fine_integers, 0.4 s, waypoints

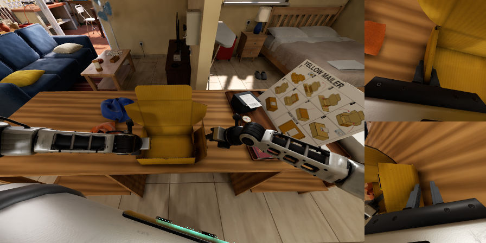R 440 -29 867, 31 54 -78, 23 -84 -49, 24. L 361 273 825, 49 13 -86, 26 -97 -1, 9. Base. Head 14 50. Camera 114 18 1348, 63 16 -76, 24 -97 0
43987,-2943,86714,-25352,-1890,-4966,2417,36136,27328,82530,-29381,-3817,-7961,916,0,0,0,2423,8704

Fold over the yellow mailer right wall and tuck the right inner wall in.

42858,1287,88627,-24338,-1438,-4520,2702,36112,27253,81792,-29457,-3800,-7880,0,2,-2,-2,2399,8687
